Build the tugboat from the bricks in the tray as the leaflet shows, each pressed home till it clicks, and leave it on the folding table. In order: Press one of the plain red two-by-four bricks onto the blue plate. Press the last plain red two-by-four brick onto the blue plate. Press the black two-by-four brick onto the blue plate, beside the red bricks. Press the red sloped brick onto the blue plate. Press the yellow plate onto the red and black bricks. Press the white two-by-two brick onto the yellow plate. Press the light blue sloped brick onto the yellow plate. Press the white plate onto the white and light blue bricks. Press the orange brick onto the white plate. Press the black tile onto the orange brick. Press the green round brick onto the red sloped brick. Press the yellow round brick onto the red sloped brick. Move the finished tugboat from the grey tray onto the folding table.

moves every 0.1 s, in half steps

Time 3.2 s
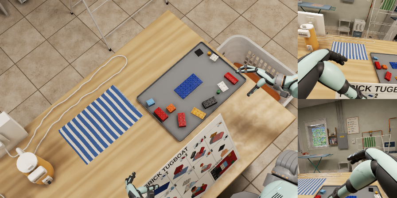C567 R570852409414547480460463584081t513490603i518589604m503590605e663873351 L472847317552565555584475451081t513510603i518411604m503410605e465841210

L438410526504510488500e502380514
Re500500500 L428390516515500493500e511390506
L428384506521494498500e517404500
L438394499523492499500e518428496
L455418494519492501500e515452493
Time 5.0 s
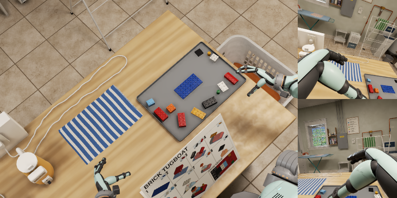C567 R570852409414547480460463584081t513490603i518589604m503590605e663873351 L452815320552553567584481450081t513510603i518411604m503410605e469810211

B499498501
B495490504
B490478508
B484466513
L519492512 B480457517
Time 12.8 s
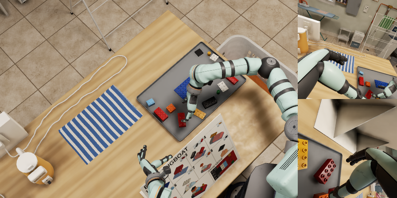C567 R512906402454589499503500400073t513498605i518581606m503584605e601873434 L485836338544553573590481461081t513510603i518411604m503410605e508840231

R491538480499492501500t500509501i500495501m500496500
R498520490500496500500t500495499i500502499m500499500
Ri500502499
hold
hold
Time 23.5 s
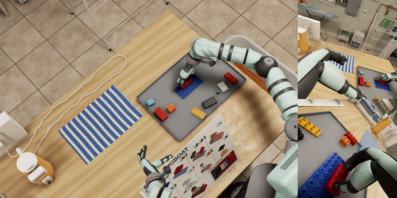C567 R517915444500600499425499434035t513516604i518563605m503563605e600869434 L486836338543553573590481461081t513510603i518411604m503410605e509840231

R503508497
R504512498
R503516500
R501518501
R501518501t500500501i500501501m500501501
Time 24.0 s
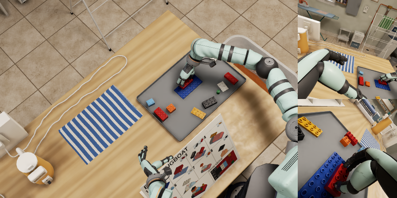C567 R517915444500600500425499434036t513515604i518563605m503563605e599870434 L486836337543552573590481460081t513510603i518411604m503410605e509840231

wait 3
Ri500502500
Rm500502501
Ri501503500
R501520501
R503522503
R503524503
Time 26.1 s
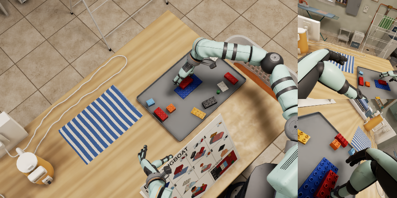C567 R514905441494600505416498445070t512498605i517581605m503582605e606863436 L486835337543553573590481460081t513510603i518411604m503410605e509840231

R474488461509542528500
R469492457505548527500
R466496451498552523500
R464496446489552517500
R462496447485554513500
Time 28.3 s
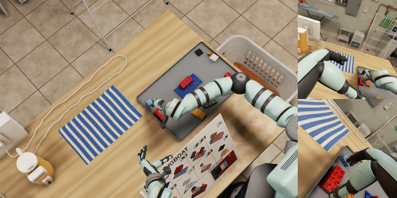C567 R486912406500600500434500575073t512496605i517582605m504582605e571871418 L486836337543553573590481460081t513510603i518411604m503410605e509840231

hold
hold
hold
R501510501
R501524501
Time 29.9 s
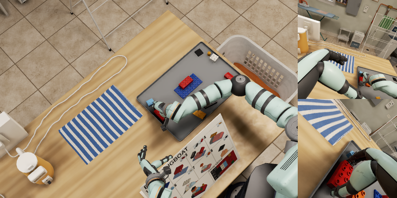C567 R486921407500600500434500575060t513502605i517574605m504575606e572875417 L486836337543553573590481460081t513510603i518411604m503410605e509840231

Rt500499500i501500500m499500500
Rt500508500i500497500m500500499
Rt501517500i500492500m500498499
Rt501523499i500487500m500494499
Rm500493499
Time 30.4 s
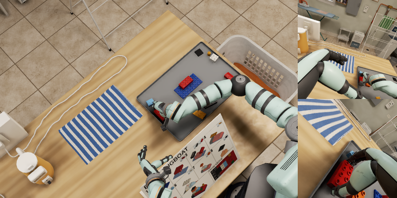C567 R486920407500600500434500575059t513503605i518574605m504575605e572875417 L486836337543553573590481460081t513510603i518411604m503410605e509840231

Rt501522498i500485499m500491499
hold
Ri499485499
hold
R501494499
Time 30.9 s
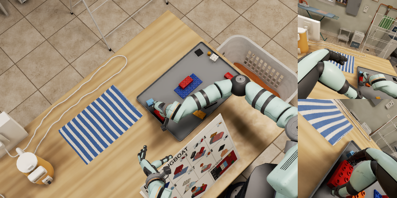C567 R486920407500600500434500575058t513503604i517574605m503574605e572875417 L486836337543553573590481460081t513510603i518411604m503410605e509840231

R503476500
R506456500500496503500
R514454508503486508500
R524460518506476514500
R533470523512466520500
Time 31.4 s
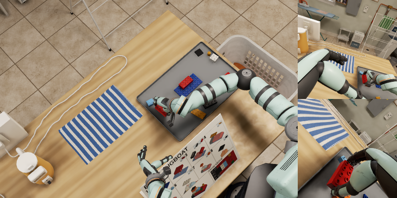C567 R489911410492600503425492566058t513503604i517574605m503574605e578872423 L486836337544552573590481460081t513510603i518411604m503410605e509840231

R539478526516460524500
R546484530517454519500
R549488533519448512500
R549490536517446505500
R547492537517444497500
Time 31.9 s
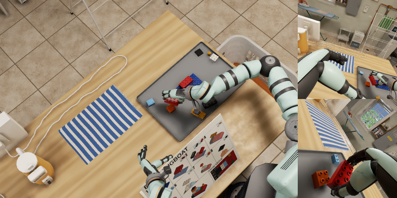C567 R501908419476596511406474521058t513503604i517574605m503574605e602868434 L486836338544553573590481460081t513510603i518411604m503410605e509840231

R549494539517444491500
R549494539515444490500
R548492540512446487500
R546492541510448484500
R542496540504448479500
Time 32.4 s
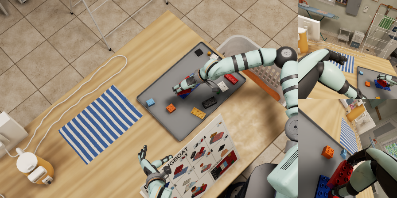C567 R514907431482597513406487467058t513503604i517574605m503574605e616857437 L486836338543553573590481460081t513510603i518411604m503410605e509840231

R538498536495450473500
R532502528488454472500
R527508523485462475500
R522522515490472482500
R516532510496480490500
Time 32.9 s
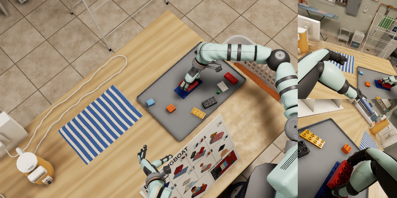C567 R522911437499600500423500436058t513503604i517574605m503574605e610861437 L486836338543553573590481461081t513510603i518411604m503410605e509840231

R510532504498490496500
R504524498
R503512497
hold
hold
hold
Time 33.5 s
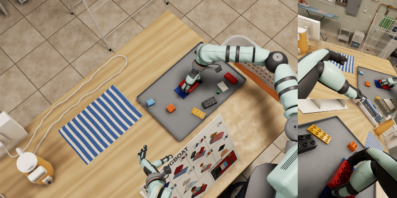C567 R523916438500600500425500434058t513503604i517574605m503574605e609864436 L486836338543553573590481461081t513510603i518411604m503410605e509840231

hold
hold
R501496496
hold
R501496496
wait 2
R497500503497498500500
R493506507496496499500
R494506503
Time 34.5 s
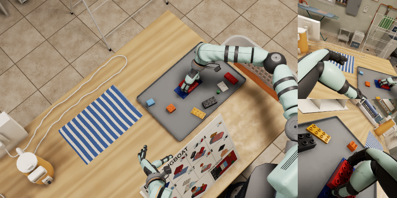C567 R522917439501600498426499433058t513503604i517574605m503574605e606865436 L486836338543553573590481461081t513510603i518411604m503410605e509840231

R500502500
R501500499
R503500497
hold
hold
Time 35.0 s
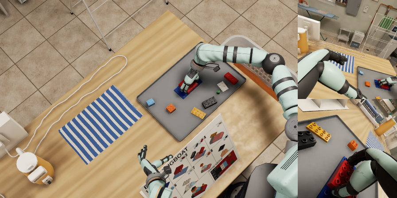C567 R522918439501600498426499433058t513503604i517574605m503574605e606866436 L486836338543553573590481461081t513510603i518411604m503410605e509840231

hold
hold
R501502499t501527497i500483498m501491499
R501506499500498500500t502540492i500474496m501486498
R501510499t502542490i499473495m501485498
R501514499499500499500t503543490i499472495m500484498
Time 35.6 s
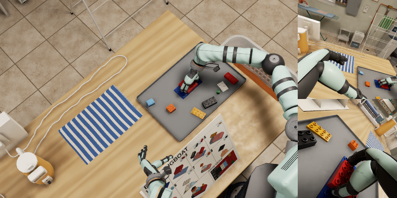C567 R522919439501600498426499433057t513503605i517573605m504574605e605867435 L486836337543553573590481460081t513510603i518411604m503410605e509840231

R501518499t503543489
R501522499
R501524499
R501520499
hold
Rt503541491i500473496m500486498
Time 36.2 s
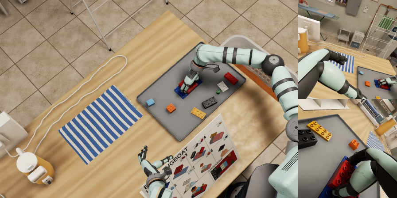C567 R522920438501600497426499433057t512503604i517572605m503573605e605868435 L486836337543553573590481460081t513510603i518411604m503410605e508840232

Rt503540492i500474496
hold
Rt503539492i500475496m500487498
hold
R501516501t503536494i500477497m501488499
R501504499t503533495i500480498m501489499
R503490497t502530496i500481498m500490499
R503476497t502528497i500482499e500482503
R503464497500502500500t501527498i500483499m500491499
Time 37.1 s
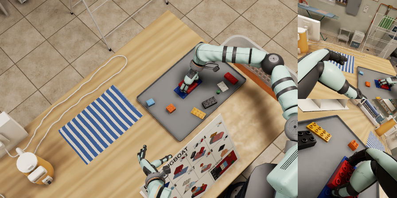C567 R522918439502600497426500433058t512503604i517573605m503573605e605866436 L485836338544553573590480461081t513510603i518411604m503410605e508840231

R503464497501514501500t501526498
R504472501501528501500t501526498i500484499
R503484503500536500500t501525498
R500492506500536500500
R500494506499534501500
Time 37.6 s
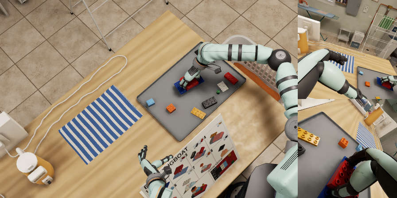C567 R522912440501600498411500453058t512502604i517573605m503573605e611860437 L486836338543553573590481460081t513510603i518411604m503410605e508840231

R500496503499534501500t501524498i500485499m500492499
R503496503500536500500
R503496503501536499500
R503498503500536500500
R502496504500536500500
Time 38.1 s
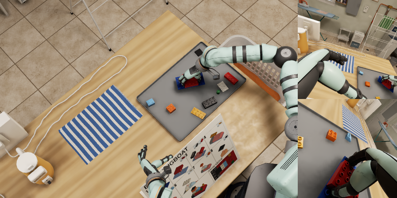C567 R522913441500600497401500487058t512502604i517573605m503573605e616856437 L486836338543553573590481460081t513510603i518411604m503410605e509840231

R500496503500534500500
R500498503500534500500
R502496504501536501500
R502496504501536501500
R503498503500536500500
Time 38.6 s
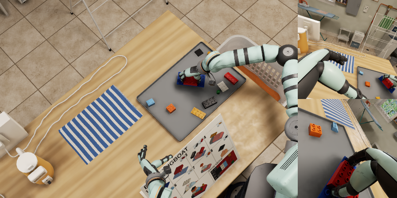C567 R522913443499600498402499521058t512502604i517573605m503573605e617853437 L486836338543553573590481460081t513510603i518411604m503410605e508840231

R501496501500536500500
R502498504500536500500e487494499
R502498504500536500500
R500496503500536500500
R501498501500534500500
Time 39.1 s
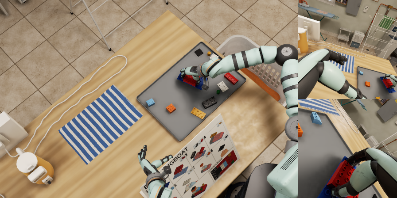C567 R522913445498600498415499553058t512502604i517573605m503573605e615852437 L486836338543553573590481461081t513510603i518411604m503410605e509840231

R502498504500534500500
R502500504500536500500
R503502503500536500500
R501504501500534500500
R500510503501530499500
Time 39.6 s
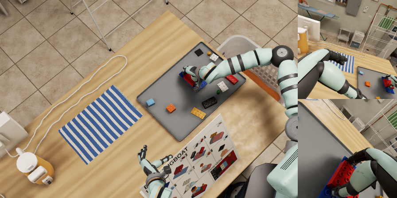C567 R522914446497600498438500578058t512502604i517573605m503573605e611853437 L486836338543553573590481461081t513510603i518411604m503410605e509840231

R501516501501524499500
R503518500
R501516499500504500500
R503508497
R503502497
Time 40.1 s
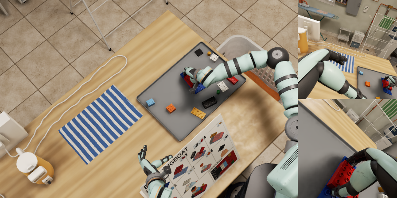C567 R522919447498600499447500585058t512502604i517573605m503573605e608856436 L486836338543553573590481461081t513510603i518411604m503410605e509840231

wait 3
Rt501512500i500492500m500496500
R501496499t500501500i500500501m500500501
Rt500499500i500501500m500501500
Rt500499500i500501500m500502500
R501496499t500498500i500502499m500502499
Rt500498500i500503500m500503500
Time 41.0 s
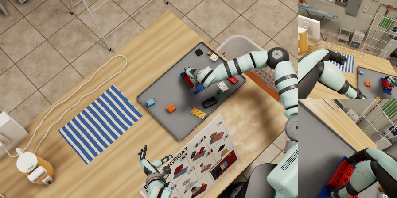C567 R522919447498600499447500585064t512499604i517575605m503576605e608856436 L486836338543553573590481460081t513510603i518411604m503410605e509840231

Rt500496500i500506500m500505500
Rt500498500
hold
Rt500501500
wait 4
R503482497500498500500t500499500i500501500m500502500
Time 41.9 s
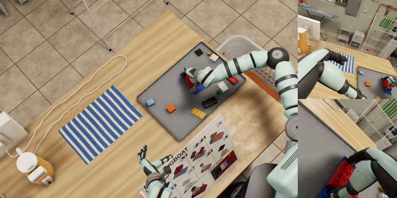C567 R522919447498600499447500585070t512498604i517581605m503580605e608856436 L486836338543553573590481461081t513510603i518411604m503410605e509840231

R504460493501494499500
R508452486504484496500
R515462478505472491500
R521472470508462489500
R523480464511452488500
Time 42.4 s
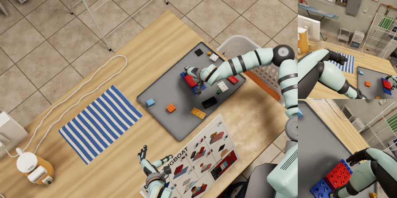C567 R525910443503600504431500572073t512497604i517582605m503582605e613851437 L486836338544553573590481460081t513510603i518411604m503410605e509840231

R526486461514446488500
R527490460515446490500
R529490458517446491500
R530490460518444493500
R532492458517444494500
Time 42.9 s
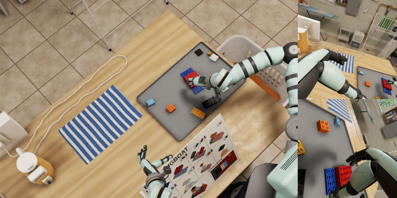C567 R532907433505597523404499526073t512497604i517582605m503582605e622847436 L486836338544553573590481460081t513510603i518411604m503410605e509840231

R532494458517446497500
R530494460518446498500
R530496460518444501500
R529500461517448502500
R528506465514454503500
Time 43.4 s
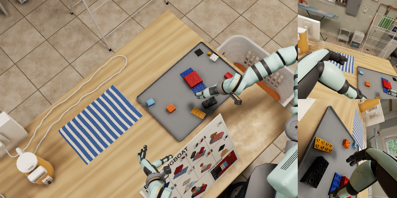C567 R540907422489591539403500474073t512497604i517582605m503582605e633842434 L486836338544553573590481460081t513510603i518411604m503410605e508840231

R522514474511464503500
R517526483506478503500
R510524490503488503500
hold
hold
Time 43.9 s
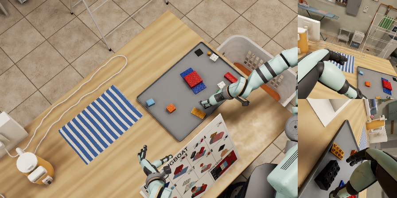C567 R543912418479588542411500455073t512497604i517582605m503582605e635842434 L486836338543553573590481461081t513510603i518411604m503410605e508840231

hold
R501512499501500499500
R501528499
R501530499
R501526499
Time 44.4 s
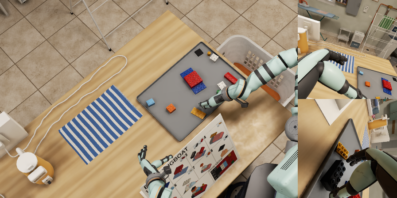C567 R543917418479588542411500455073t512497604i517582605m503582605e634844435 L486836338543553573590481461081t513510603i518411604m503410605e508840231

R501522499
R503516497
R503506497
hold
hold
Rt500507500i500495500m500495500
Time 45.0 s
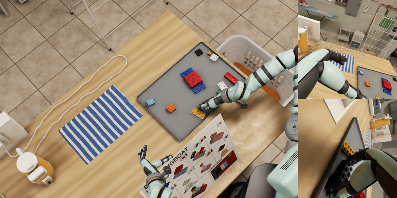C567 R543921418479588542411500455073t512497604i517582605m503582605e632847435 L486836338543553573590481461081t513510603i518411604m503410605e508840231

Rt500512500i500489500m500489500
Rt500512500i500489500m500488500
Rt500502500i501500500m501500500
Rt501509501i500497501m500501500
Rt501518500i500492501m500498500
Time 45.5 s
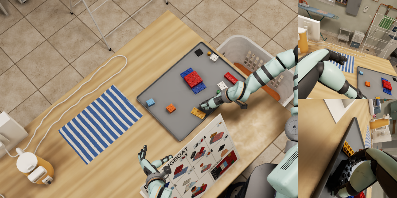C567 R543921418479588542411500455061t513503604i518577606m504577606e632847436 L486836338543553573590481460081t513510603i518411604m503410605e508840231

Rt501522499i499487500m500494499
Rt501519499m500493500
Rt501520498i500485499m500491499
Rm500492499
hold
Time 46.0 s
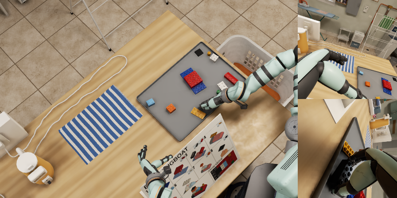C567 R543921418479588542411500455058t513505605i518575605m503576605e632847436 L486836338543553573590481460081t513510603i518411604m503410605e508840231

Ri500487500
hold
R501486499
R501468499
R493456513500498500500
R480452539500494500500
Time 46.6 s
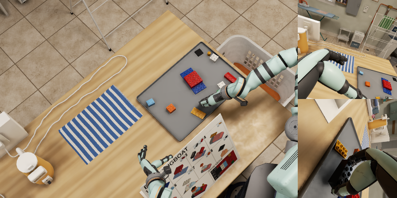C567 R541914421479588542411501454058t513505605i518576605m503576605e634844435 L486836338543553573590481460081t513510603i518411604m503410605e508840231

R469460559500490500500
R462474572499490501500
R466494564500490503500
R478514543e475512506
R491524521
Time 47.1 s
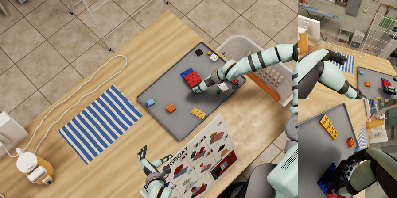C567 R533913437475588540415500448058t513505605i518576605m503576605e630844435 L486836338543553573590481461081t513510603i518411604m503410605e509840231

R497524506501498499500
R503518497
hold
hold
hold
R499502501
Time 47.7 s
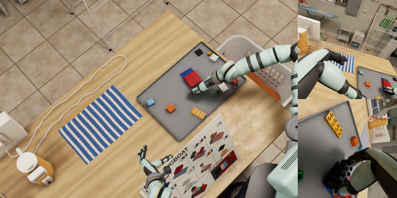C567 R533917437476589539415500447058t513505605i518576605m503576605e629846436 L486836338543553573590481461081t513510603i518411604m503410605e509840231

R496506504499500499500
R497504503
R500500500
R501500499
R501500499
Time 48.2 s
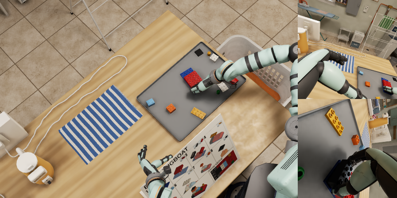C567 R532918438476589539415501447058t513505605i518576605m503576605e627847436 L486836338543553573590481460081t513510603i518411604m503410605e509840231

hold
hold
hold
hold
R503494497
R503492497
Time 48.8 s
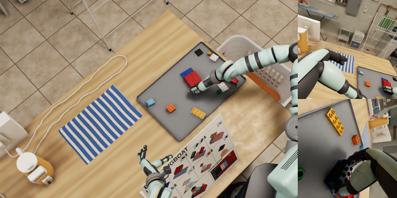C567 R532918438476589539415501447058t513505605i518576605m503576605e627847436 L486836338543553573590481461081t513510603i518411604m503410605e509840231

hold
R501494499499502501500
R501496499
R503500497
R503502497
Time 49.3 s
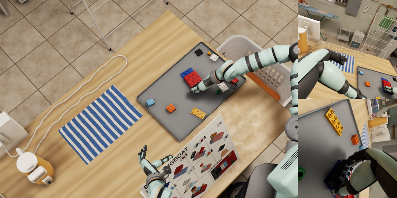C567 R532918438476589538415500448058t513505605i518576605m503576605e628847436 L486836338543553573590481460081t513510603i518411604m503410605e509840231

R501500499
hold
R501498499
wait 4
R501500499
hold
hold
R501502499500500497500t502525497i499483500m501491500
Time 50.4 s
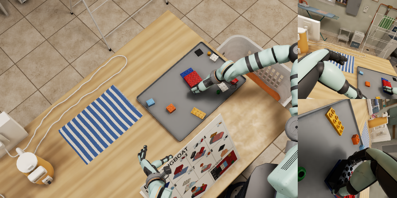C567 R532919438476589539415500448058t512505605i518576605m503576605e628847436 L486836338543553573590481460081t513510603i518411604m503410605e509840231

R500506500t503538491i499474497m501487498
R500512500t504540490i499473496m501486498
R501516501t504541489i499472496m500484498
R500518503
R500522503
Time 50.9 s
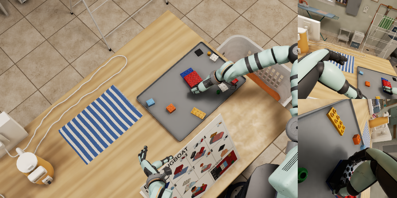C567 R532920438477589539415500448057t511505604i516575605m503575605e627848436 L486836337543552573590481460081t513510603i518411604m503410605e508840231

R500522503
R499520504t505540490i501474496m501486498
Rt505538492i501476498m501487499
Rt504536493i501478498m501488499
Rt504534494i501480498m501489499
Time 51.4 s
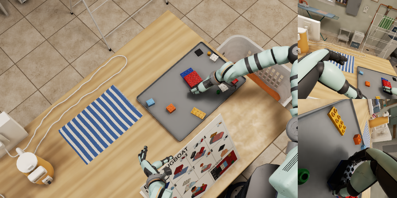C567 R532921438476589539415500448057t510505604i516574605m503575605e626848436 L486836337543552573590481460081t513510603i518411604m503410605e508840232

R500518506t504532495i501481499m501490500
Rt504531495m501490499
Rt504530496i501482499
R501510501t503523498i500486500m500493500
R503502500t501508500i500495500m500498500
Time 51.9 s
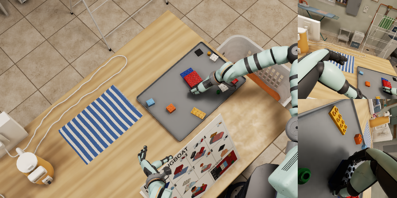C567 R532921438477589539415501448058t510504604i517575605m503575605e626849437 L486836337543553573590481460081t513510603i518411604m503410605e508840232

R503494500t500499500i500501500m500501500
R501492499t500499500i500501500m500501500
Rt500498500i500502500m500502500
Rt500499500i500502500m500502500
R504490496t500495500i500506500m500505500
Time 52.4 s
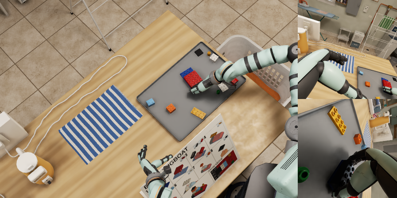C567 R532921438477589538415501448064t510501604i517578605m503578605e627848436 L486836338543553573590481461081t513510603i518411604m503410605e509840231

R506472497500504500500t501492500i500508500m500507500
R508454500500510500500t502495500i500505500m500505500
R521456504500522500500i501500500m500501500
R535466506500536500500t502501500
R545476508503550500500i500498500
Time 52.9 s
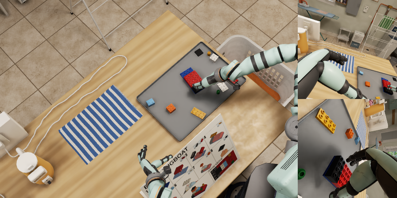C567 R539911440487589543405501468074t512496604i518582605m503583605e633843435 L486836338544553573590481460081t513510603i518411604m503410605e509840231

R550480512501558501500
R551484513501560501500
R553488512500560500500
R554490513500560500500
R554490513500562500500
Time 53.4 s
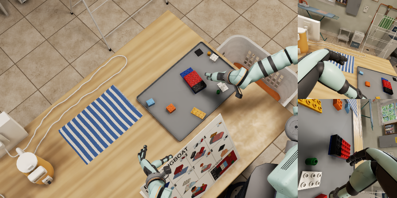C567 R554908444511589545403500524073t513496604i517582605m503583605e638839432 L486836338544553573590481460081t513510603i518411604m503410605e509840231

R554492513500562500500
R553496514501560499500
R548502513500554497500
R543510510500548497500
R531520508501534499500
